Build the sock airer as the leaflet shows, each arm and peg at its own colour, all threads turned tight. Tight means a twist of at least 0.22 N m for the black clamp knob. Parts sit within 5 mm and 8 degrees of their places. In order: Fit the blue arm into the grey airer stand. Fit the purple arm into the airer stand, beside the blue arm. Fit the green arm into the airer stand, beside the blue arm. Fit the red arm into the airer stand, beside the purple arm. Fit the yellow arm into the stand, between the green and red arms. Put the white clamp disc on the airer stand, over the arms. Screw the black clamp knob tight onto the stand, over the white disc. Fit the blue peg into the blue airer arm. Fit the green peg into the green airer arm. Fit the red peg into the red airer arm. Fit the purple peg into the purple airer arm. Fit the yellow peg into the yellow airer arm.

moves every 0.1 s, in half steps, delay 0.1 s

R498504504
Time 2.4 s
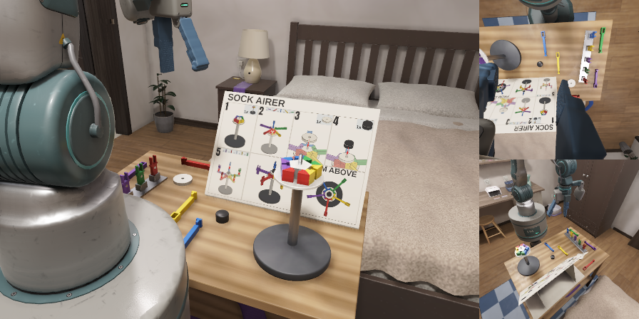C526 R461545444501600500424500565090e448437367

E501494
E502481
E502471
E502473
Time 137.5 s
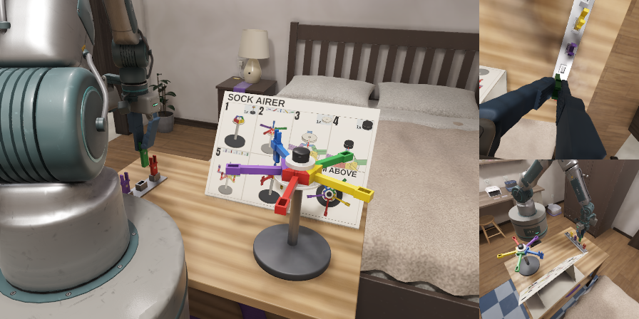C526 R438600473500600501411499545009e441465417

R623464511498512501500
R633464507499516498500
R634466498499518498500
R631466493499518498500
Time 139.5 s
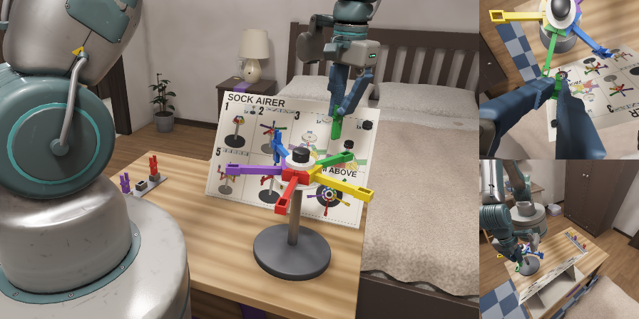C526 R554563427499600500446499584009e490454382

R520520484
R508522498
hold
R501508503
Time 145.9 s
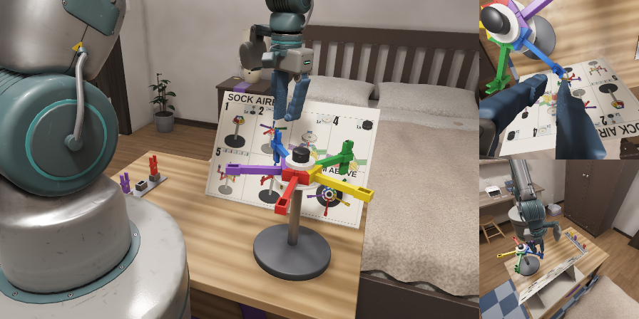C526 R517571444501600500434501575022e473450390

R371532569500482503500
R370532570501480501500
R369532570501480501500
R369532571501480501500
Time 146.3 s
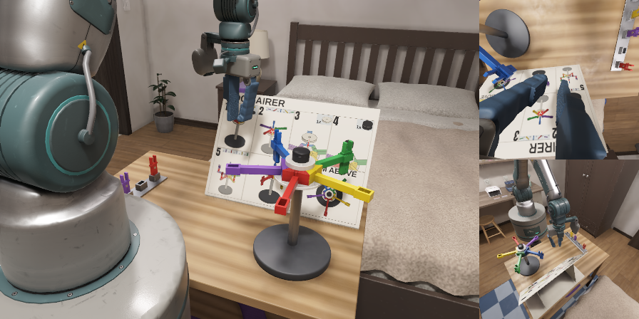C526 R491577458501600500425500566022e463452398

R371532571500482503500
R371532572500482503500
R370532570500482503500
R373534569501482502500
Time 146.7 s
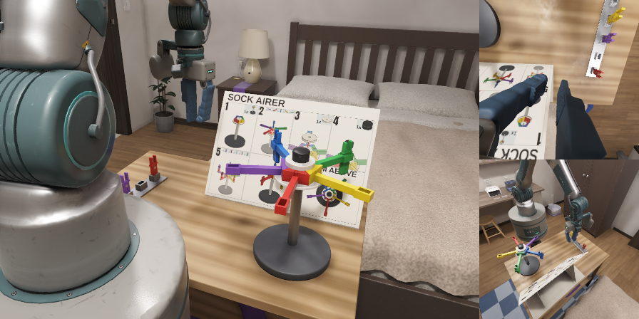C526 R464583471501600499417501556022e452458409

R386540562501484502500
R404552554501486502500
R426568544501490502500
R447586536501494502500
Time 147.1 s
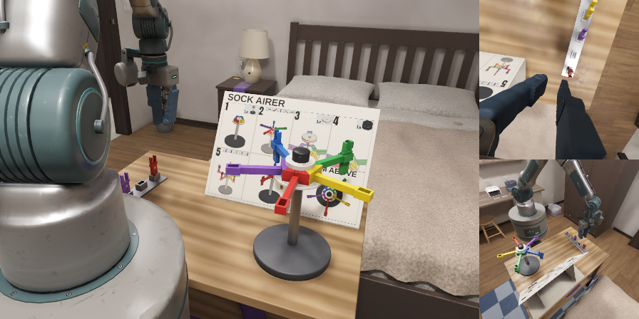C526 R442591482501600499411501546022e442467419

R465592525
R483586515501498502500
R496566509
R500544504
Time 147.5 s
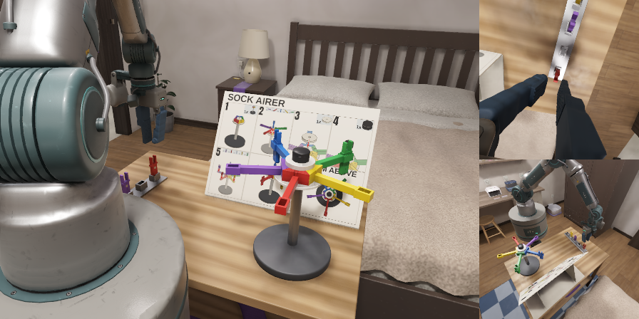C526 R436608486500600499410501544022e439477427

R500524504
R500512504
hold
hold
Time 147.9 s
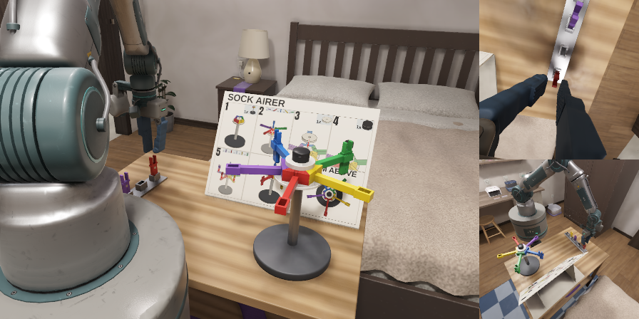C526 R436612486500600500410500544022e439479428

hold
R500514504
R500526504
R500536504
R500540504502498499500
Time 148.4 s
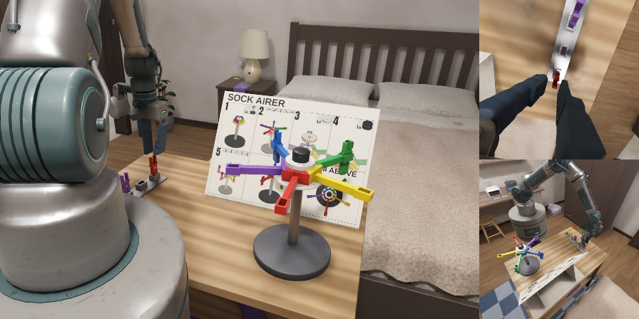C526 R436615486500600500410500544022e439481430

R502538504
R501530502
R502520504
R502514504500500500478
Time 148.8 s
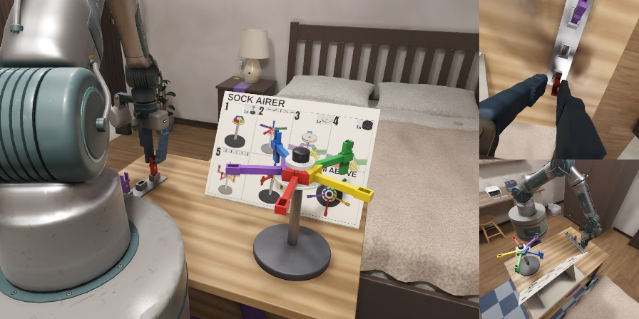C526 R436621486500600500410500543022e439484432

hold
R500506504
hold
hold
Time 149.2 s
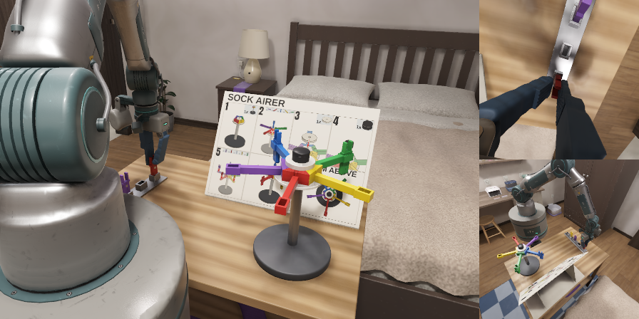C526 R436622486500600501410500543009e439485432

hold
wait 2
R501502502
R499492503
R500478504
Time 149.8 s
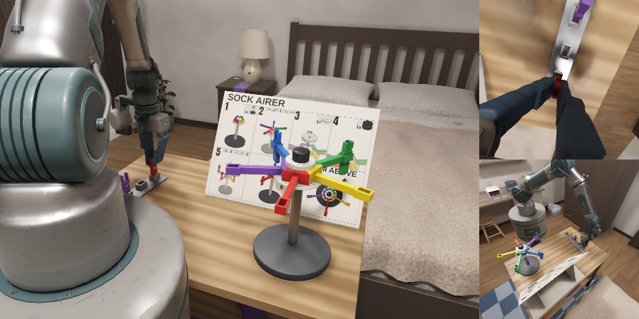C526 R436621486500600501410500543009e439484432

R500458504
R502440499
R506422486
R516414468
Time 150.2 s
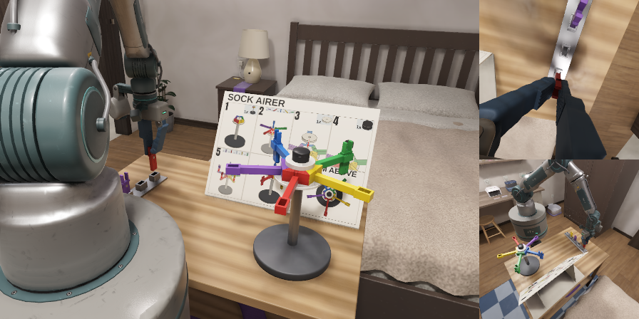C526 R437609484500600501410500543009e440476426

R529420441
R541436416
R550448396
R556452386497498499500
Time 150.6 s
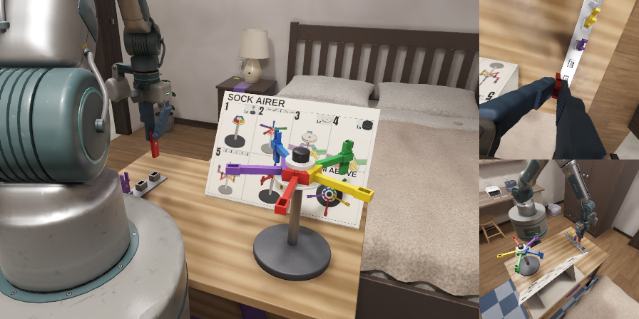C526 R444594468500600501410499543009e444459411

R561452384
R564450385497496499500
R566450387
R569450388
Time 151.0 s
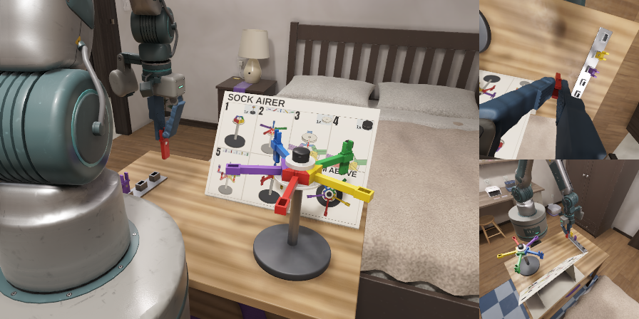C526 R457583444500600502409499541009e450446390

R573452390497498499500
R576450392497496499500
R578450396
R580450399497498497500
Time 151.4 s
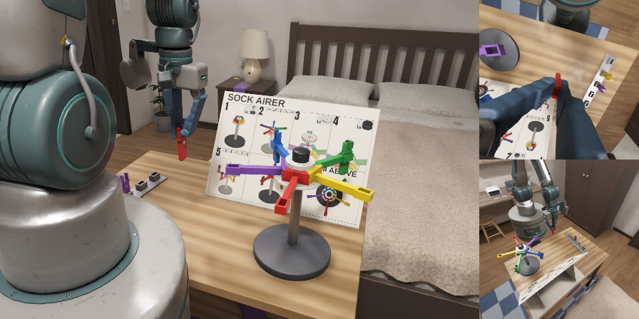C526 R472572421499600502408499540009e452438368

R583450400497498497500
R586450401497496497500
R591450404
R594450408
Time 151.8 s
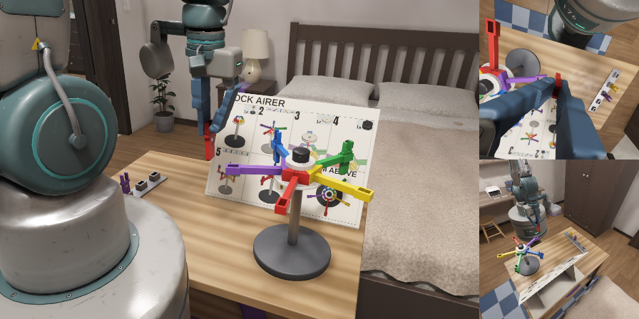C526 R489562400500600502408499538009e448435349

R594450413497498499500
R592454418497496499500
R586470430
R576490442
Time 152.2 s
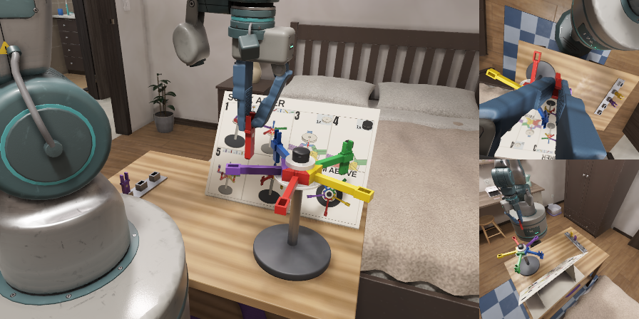C526 R507553382499600502407498537009e444435344

R560524457
R543552468
R528568483
R515566494
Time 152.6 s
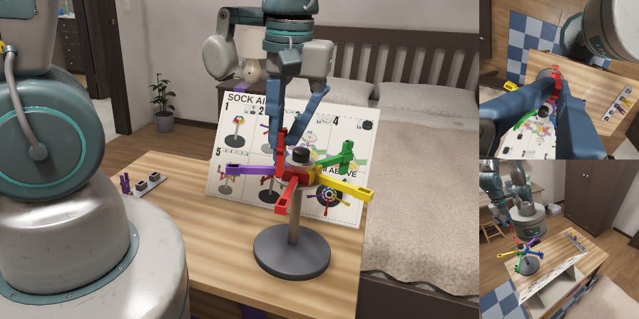C526 R516560374499600501407499537009e453435349

R506550500
R503532503499500498500
R501516504
hold
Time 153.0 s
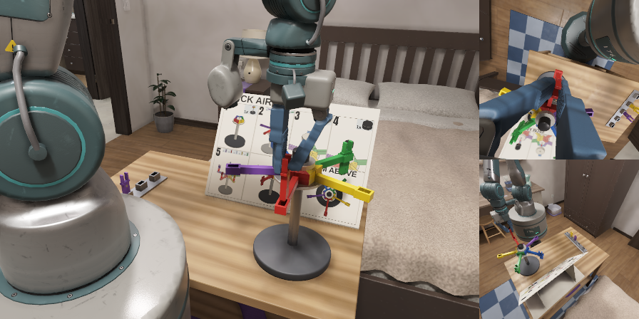C526 R517568374500600500407500537009e458436351

hold
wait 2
R501504508
R500506511501498502500
hold
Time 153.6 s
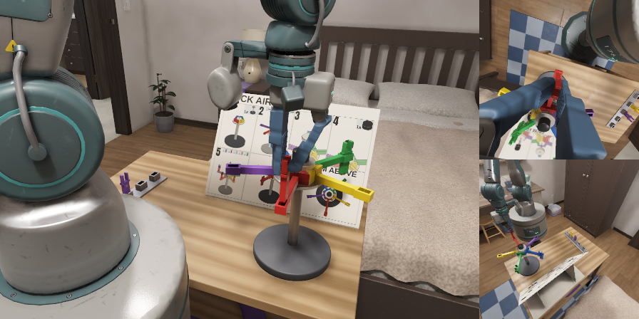C526 R517568375500600501407500536009e459436352

R500506506
R501508504
R500512504
R500512504
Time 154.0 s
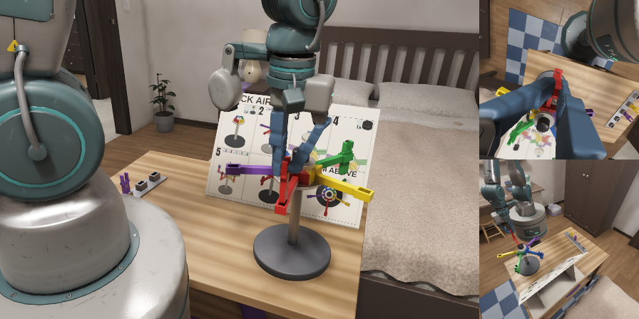C526 R517569375500600501407499536009e460436352

R500512504
R501514504
R501514504
R501514504
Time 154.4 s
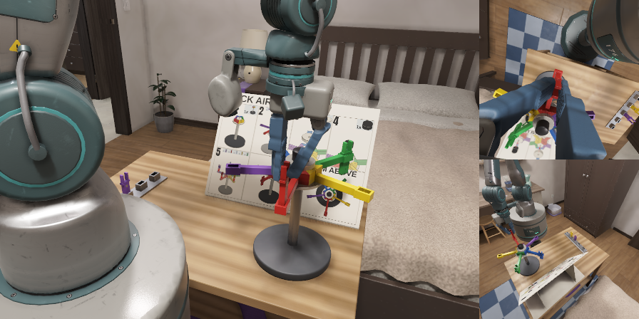C526 R517571375499600501407499536009e462437353

R501512504
R501514504
R501514504
R500514504
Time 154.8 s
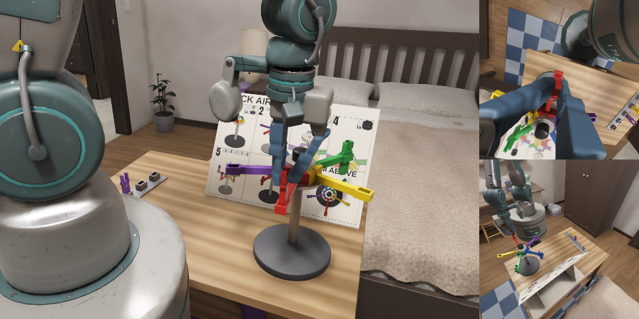C526 R517574375500600501407499536009e464437354

R500514504
R500514504
R501514504
R501514504
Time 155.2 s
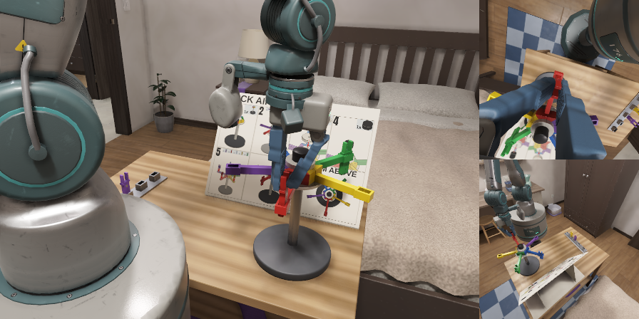C526 R517576375500600501407499536009e466438355

R501514502
R500514504
R500514504
R501514504
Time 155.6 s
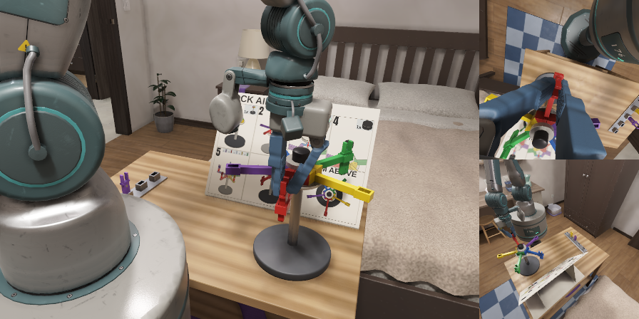C526 R517578375500600501407499536009e468438356

R501514504
R501514504
R500514504
R500514504
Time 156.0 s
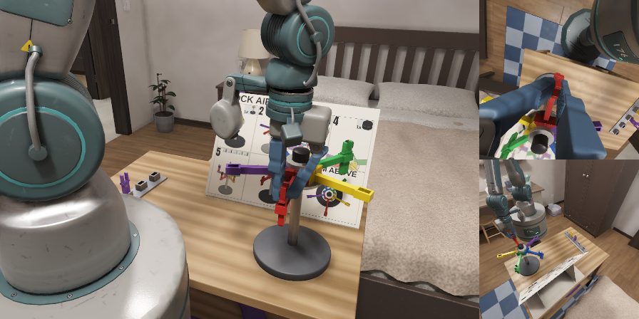C526 R517581375499600501407499536009e470439357

R501510504
R501506504
hold
hold
R500504504500500500513
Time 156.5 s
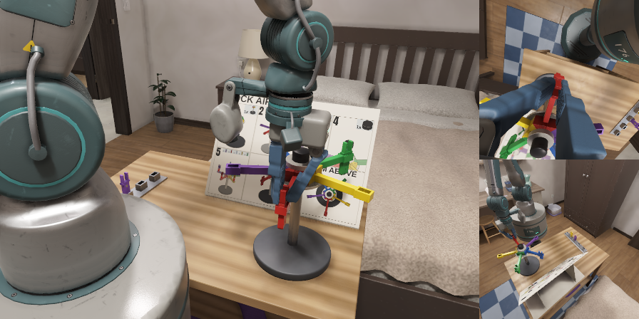C526 R517582375500600501407499536009e471439358

hold
hold
hold
R500496504
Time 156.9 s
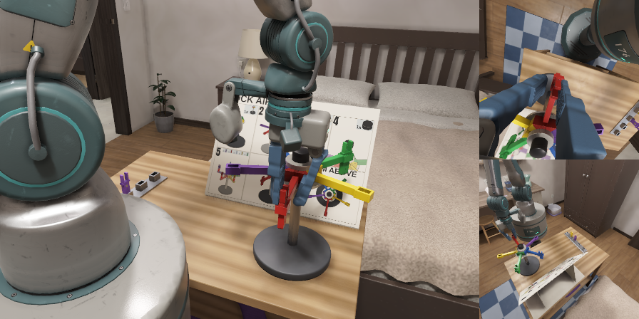C526 R517582375500600501407499536022e471439358

R497486503
R498474505
R498466505
R498454507
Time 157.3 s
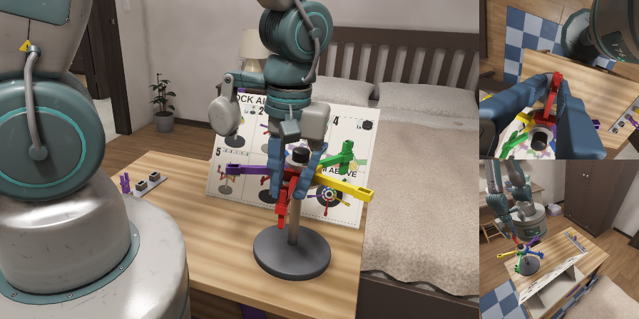C526 R516577375500600501407499536022e466438355

R495440510
R484442525
R470460546
R454490569498502501500
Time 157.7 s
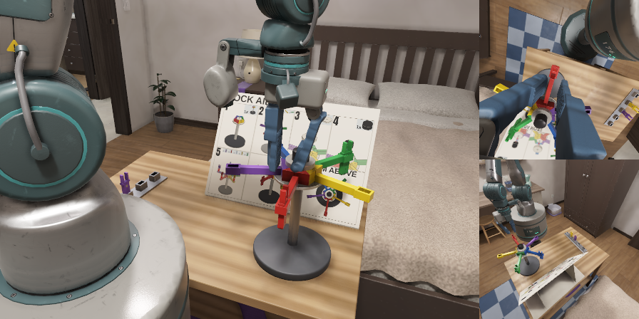C526 R513566379500600501407500536022e456436351

R440518590
R426536602
R418542608501502502500
R412542608501504502500
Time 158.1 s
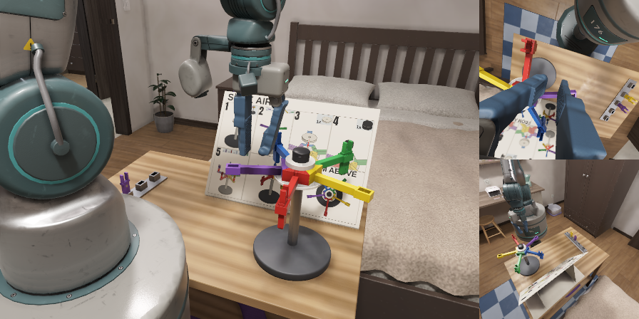C526 R499570398501600500407501537022e457437358

R407542606501504502500
R404544602501504502500
R401544600
R398544598503504503500
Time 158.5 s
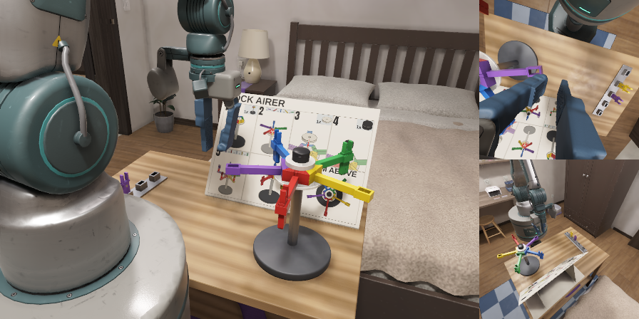C526 R480578419501600499408501539022e457440374

R395544595503504503500
R393542591501504502500
R391542589501504502500
R388544586
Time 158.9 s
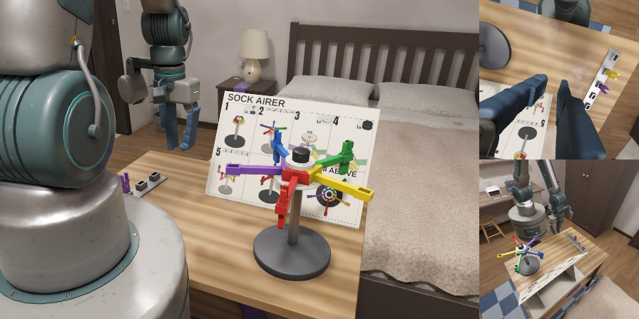C526 R458586437501600499409501542022e450446390

R384544583502504504500
R384542577
R388540571501502502500
R401546562501502502500
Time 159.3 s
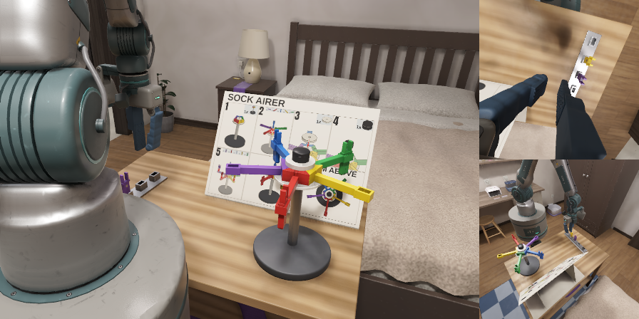C526 R435594452501600499410501544022e439454404

R420558550
R445566534
R470568521
R489558510
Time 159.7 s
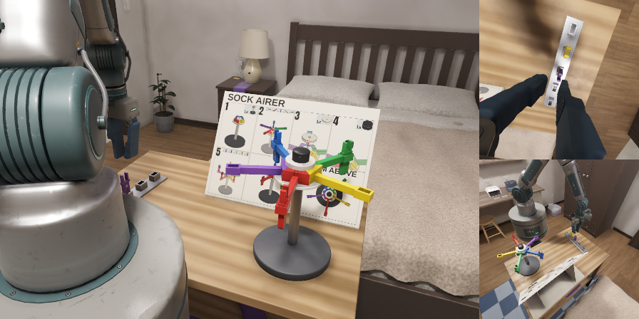C526 R423606459500600499410501544022e432464414

R498544505
R500526504
hold
hold
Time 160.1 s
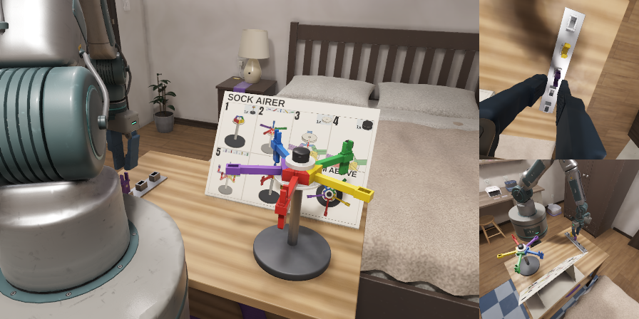C526 R423611459500600500410500544022e431467418

hold
R499514503
R496524502
R496536502
R497540504502498499500
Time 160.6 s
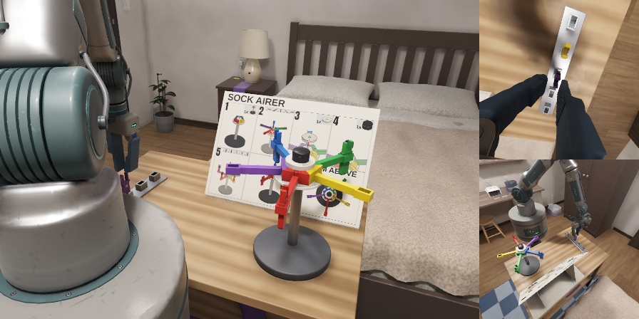C526 R422614459500600500410500544022e430469420

R501538502
R501530502
R503522501
R502514504500500500478
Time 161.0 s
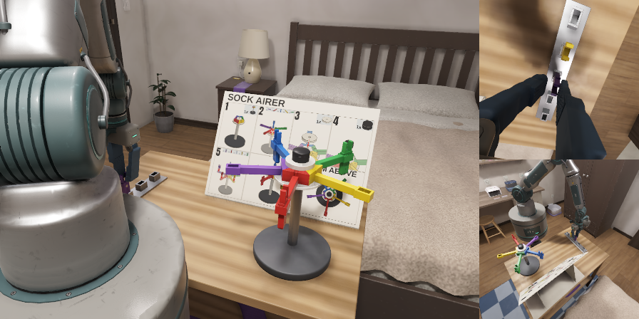C526 R422620459500600500410500543022e430473423

R502510504
hold
hold
hold
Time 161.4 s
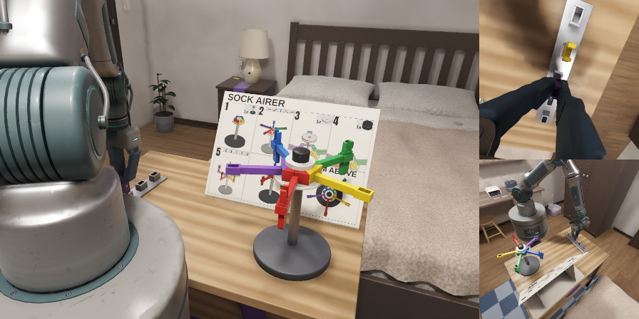C526 R423622459500600501410500543009e430474423

hold
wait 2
R500500504
R499490503
R499478503
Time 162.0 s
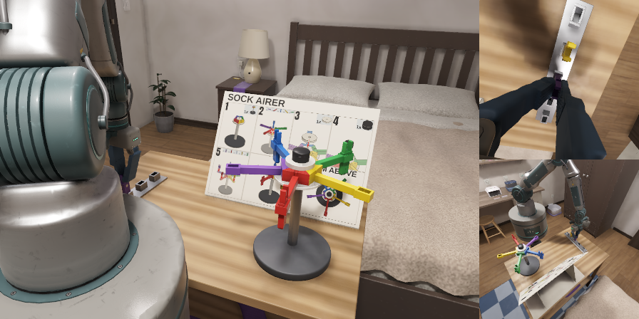C526 R423621459500600501410500543009e430473423

R501460502
R503444501500502500500
R513426494498506501500
R528416484497510499500
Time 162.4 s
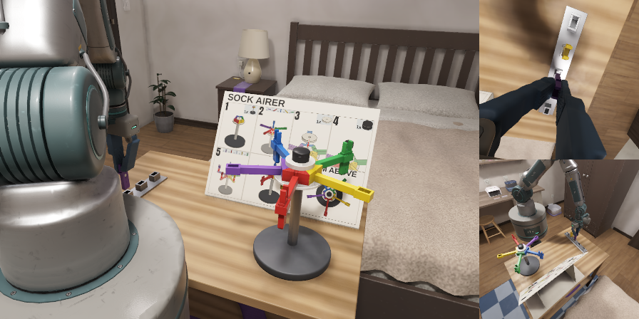C526 R424609458500600501411500545009e432465416

R553418468497522499500
R577430452499536498500
R594442440500548500500
R602448434499554498500
